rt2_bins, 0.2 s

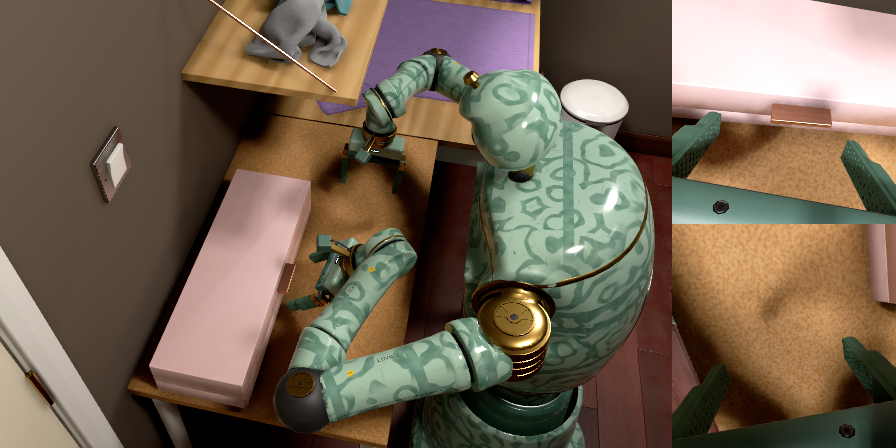R 402 -199 101, 6 8 -99, 100 2 6, 101. L 470 94 110, 73 -6 -68, -11 -99 -2, 109. Base. Camera 275 775 1113, 13 -63 -76, -98 -22 2

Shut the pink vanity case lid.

0 128 128 128 128 128 128 11 123 135 136 129 146 120 0 128 128 128
